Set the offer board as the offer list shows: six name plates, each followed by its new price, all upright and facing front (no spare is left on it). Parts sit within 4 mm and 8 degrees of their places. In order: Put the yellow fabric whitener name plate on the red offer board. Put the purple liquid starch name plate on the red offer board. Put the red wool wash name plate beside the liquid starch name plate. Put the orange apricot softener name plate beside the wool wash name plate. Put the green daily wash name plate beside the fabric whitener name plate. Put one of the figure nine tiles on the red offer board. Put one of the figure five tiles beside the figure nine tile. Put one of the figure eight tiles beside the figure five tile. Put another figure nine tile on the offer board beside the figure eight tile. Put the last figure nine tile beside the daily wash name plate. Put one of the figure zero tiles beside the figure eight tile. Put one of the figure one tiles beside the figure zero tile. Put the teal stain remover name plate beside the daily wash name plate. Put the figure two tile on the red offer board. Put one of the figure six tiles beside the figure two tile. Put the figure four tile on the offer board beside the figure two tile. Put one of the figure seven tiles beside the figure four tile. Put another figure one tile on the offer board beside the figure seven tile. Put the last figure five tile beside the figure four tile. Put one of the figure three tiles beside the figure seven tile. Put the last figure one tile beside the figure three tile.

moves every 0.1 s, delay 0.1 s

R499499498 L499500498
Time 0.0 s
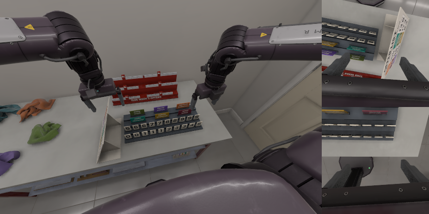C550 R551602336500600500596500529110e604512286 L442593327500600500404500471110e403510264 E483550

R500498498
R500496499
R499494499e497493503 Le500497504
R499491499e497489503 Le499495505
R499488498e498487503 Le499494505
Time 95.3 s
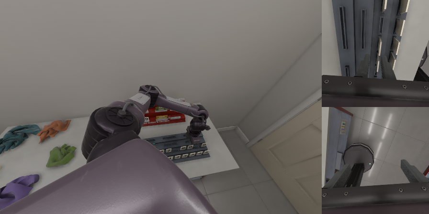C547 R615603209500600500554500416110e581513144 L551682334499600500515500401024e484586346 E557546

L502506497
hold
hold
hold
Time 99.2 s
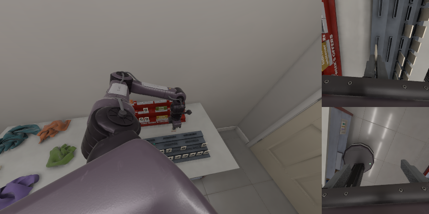C547 R615603209500600500554500416110e582513144 L521667356500600500514500401003e453569350 E557546

L457490530
L457490530
L457490530
L458490529500501500500
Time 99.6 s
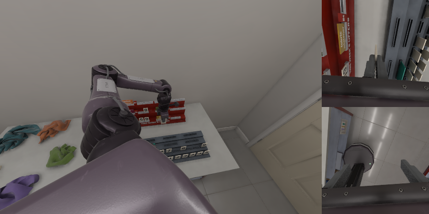C547 R615603209500600500554500416110e582513144 L504663368500600500514500401003e440560347 E557546

L457490529
L458490529
L458490530
L457490529
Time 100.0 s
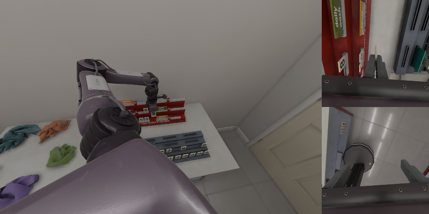C547 R615603209500600500554500416110e582513144 L483659384500600500513500401003e433553343 E557546

L457489529
L459490529
L463494526
L468500520
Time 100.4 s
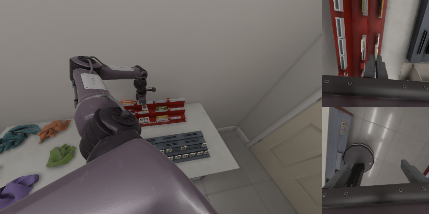C547 R615603209500600500554500416110e582513144 L465655398500600500513500401003e430551341 E557546

L479507513501501501500
L490513506
L496512501
L499508499500500500500
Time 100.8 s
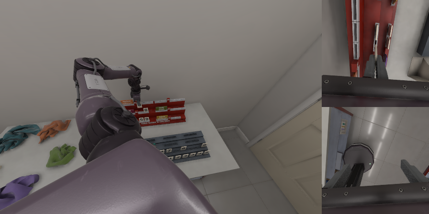C547 R615603209500600500554500416110e582513144 L455658405500600500512500401003e432553342 E557546

hold
L499500498
hold
hold
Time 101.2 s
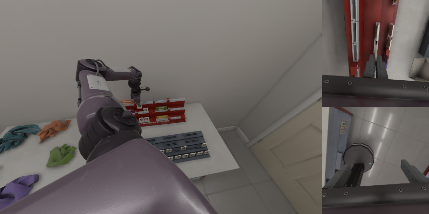C547 R615603209500600500554500416110e582513144 L455660405500600500512500401003e433554343 E557546

hold
hold
L501499498
hold
hold
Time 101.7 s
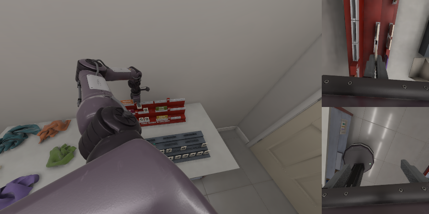C547 R615603209500600500554500416110e582513144 L455660405500600500512500401003e433554343 E557546

L500498498
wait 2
L500509499
L501518498
L501518498
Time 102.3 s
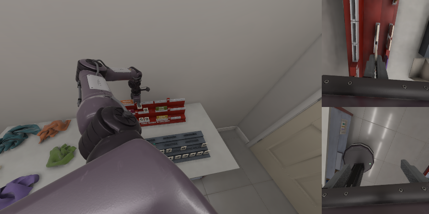C547 R615603209500600500554500416110e582513144 L455662405500600500512500401003e434555343 E557546

L500513499
L500511498
L499510498
L499509498
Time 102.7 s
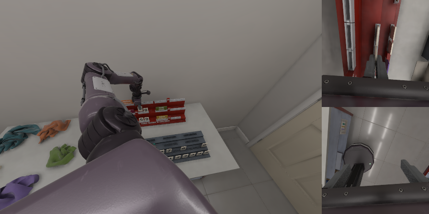C547 R615603209500600500554500416110e582513144 L455668404500600500512500401003e436558344 E557546

L500509498
L500508499
L500506499
hold
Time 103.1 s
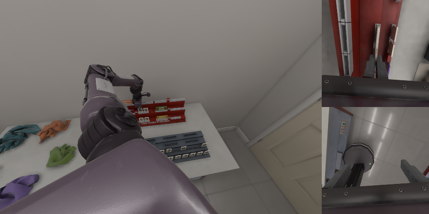C547 R615603209500600500554500416110e582513144 L455673404500600500512500401003e438560345 E557546

L500500498
hold
hold
L500499499500500500521
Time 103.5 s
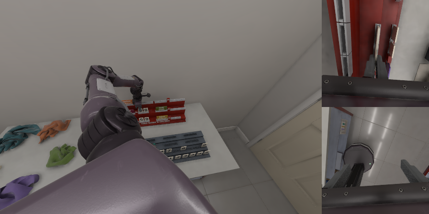C547 R615603209500600500554500416110e582513144 L455674404500600500512500401003e438561345 E557546

hold
hold
hold
hold
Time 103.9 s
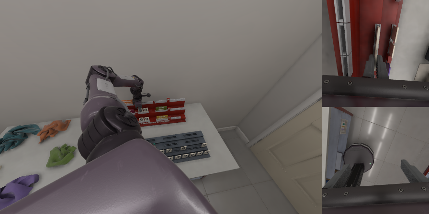C547 R615603209500600500554500416110e582513144 L455674405499600500512500401012e438561345 E557546

hold
L499494498
L499486498
L503478496
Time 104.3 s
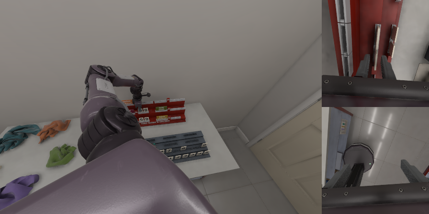C547 R615603209500600500554500416110e582513144 L455674404499600500512500401024e438561345 E557546

L510473492
L522478487
L535489480
L543498475
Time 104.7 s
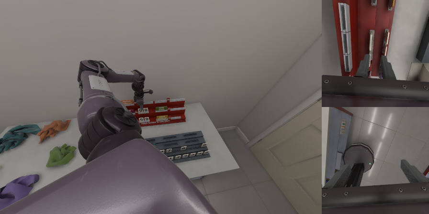C547 R615603209500600500554500416110e583513144 L463664401500600500512500401024e434555344 E557546

L546503474500499499500
L544506474
L543507474
L544507474
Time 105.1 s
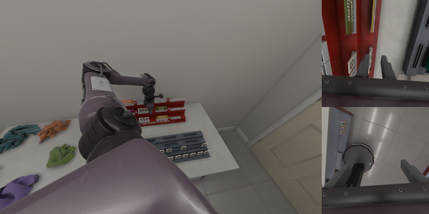C547 R615603209500600500554500416110e582513144 L482666390500600500513500401024e436557345 E557546

L544506474
L545506475
L545507475
L544507474
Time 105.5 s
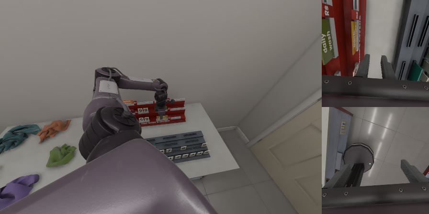C547 R615603209500600500554500416110e582513144 L502669379500600500513500401024e443564348 E557546

L544506474e532518507
L544506475500499500500
L544506475
L544507474
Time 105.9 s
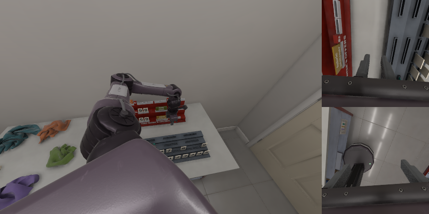C547 R615603209500600500554500416110e582513144 L520672369500600500514500401024e455572350 E557546

L544507475
L544507475
L544507475
L544507475
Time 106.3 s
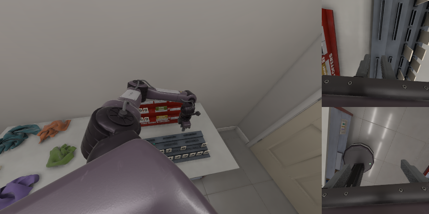C547 R615603209500600500554500416110e582513144 L542676357500600500514500401024e471580349 E557546

L544506475
L543506475
L543506475500499500500
L540506476
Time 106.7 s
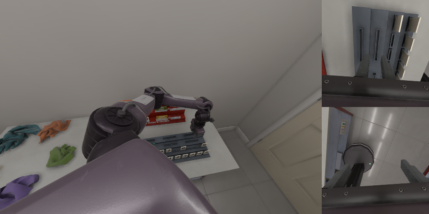C547 R615603209500600500554500416110e581513144 L560679347500600500514500401024e490586345 E557546

L537506479
L528506484
L520507488
L512507493
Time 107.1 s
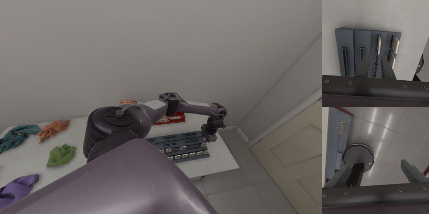C547 R614603209500600500554500416110e581513144 L576682338499600500515500401024e506588336 E557546

L504506496
L500504499
hold
L499500500
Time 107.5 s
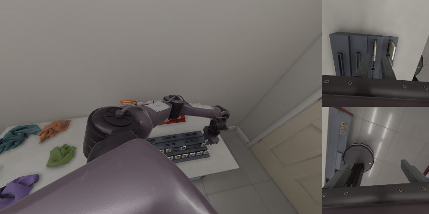C547 R614603209500600500554500416110e581513144 L580685336499600500515500401024e511589333 E557546

hold
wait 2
L497499500
L496499501
hold
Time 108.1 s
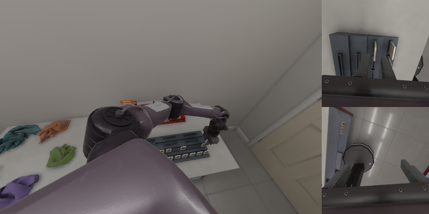C547 R615603209500600500554500416110e581513144 L580685336500600500515500401024e510589333 E557546

hold
hold
L499512499
L500524499
L499523500
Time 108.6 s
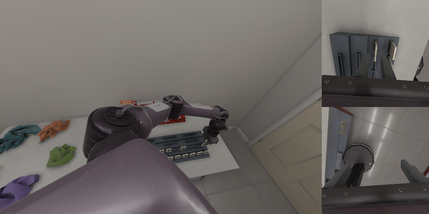C547 R615603209500600500554500416110e581513144 L580686336500600500515500401024e511590332 E557546

L499516500
L498508499
hold
hold
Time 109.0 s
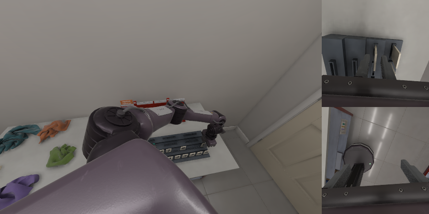C547 R614603209500600500554500416110e581513144 L579695336499600500515500401024e513592328 E557546

L498499500
L498499500500500500476
hold
L499499500
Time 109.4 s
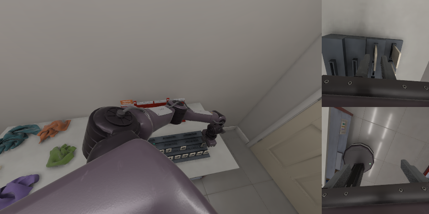C547 R615603209500600500554500416110e581513144 L580695336500600500515500401024e514593328 E557546

hold
hold
hold
L498498500
L498490500
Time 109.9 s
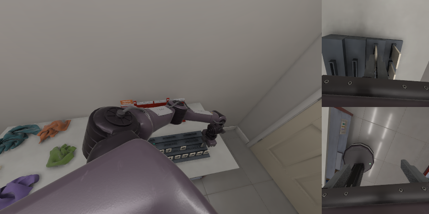C547 R615603209500600500554500416110e581513144 L580695336499600500515500401003e514592328 E557546

L497481501
L491475505
L482472512500500500500
L471475521
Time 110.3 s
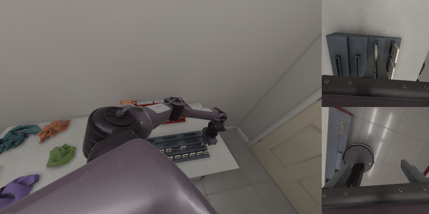C547 R614603209500600500554500416110e581513144 L578688337500600500515500401003e510590333 E557546

L462481529
L458484532
L458484532
L459484531
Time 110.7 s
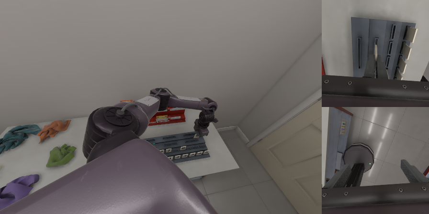C547 R615603209500600500554500416110e581513144 L564679349500600500515500401003e494586344 E557546

L459484531500501500500
L458484531
L458484531
L459484531
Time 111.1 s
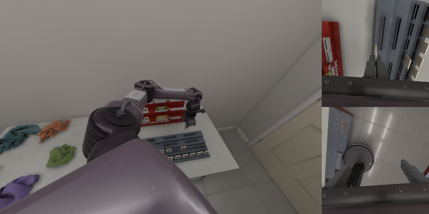C547 R615603209500600500554500416110e581513144 L548673361500600500514500401003e477580350 E557546

L459484532
L460484532
L460484531
L460483531
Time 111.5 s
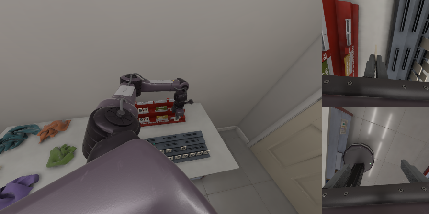C547 R615603209500600500554500416110e582513144 L530666376500600500514500401003e463573351 E557546

L459483531500501500500
L459484531
L459484531
L459483530
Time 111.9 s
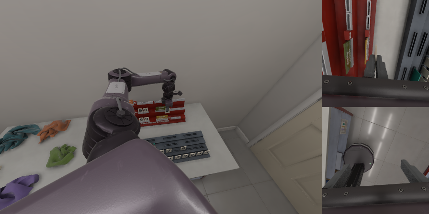C547 R615603209500600500554500416110e582513144 L510658392500600500513500401003e453567351 E557546

L459483530
L460484531
L461484530
L464485526
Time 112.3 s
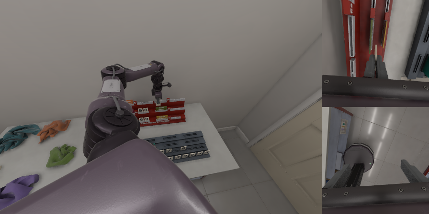C547 R615603209500600500554500416110e582513144 L494652405500600500513500401003e450563350 E557546

L469488523501501501500
L476494517
L483499511
L490503505
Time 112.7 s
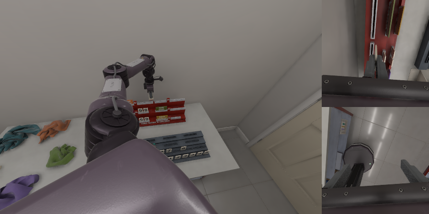C547 R615603209500600500554500416110e582513144 L479647418500600500512500401003e453563351 E557546

L496505501e508501502
L499503499e507500503
Le504500501
hold
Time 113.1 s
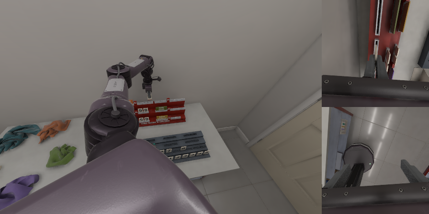C547 R615603209500600500554500416110e582513144 L476649420500600500512500401003e455563351 E557546

hold
hold
hold
L500499497
L501499496
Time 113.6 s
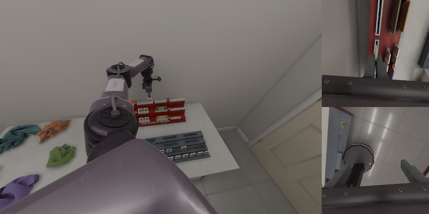C547 R615603209500600500554500416110e582513144 L476649420500600500512500401003e455563351 E557546

hold
hold
L501504497
L502510497e508501503
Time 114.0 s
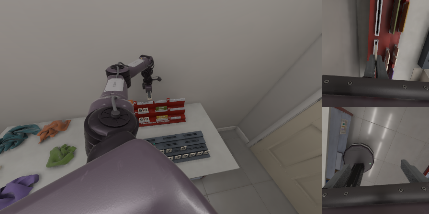C547 R615603209500600500554500416110e582513144 L476649420500600500512500401003e454563351 E557546

L501512498e509501503
L500510499e507502502
L500510498
L500509497
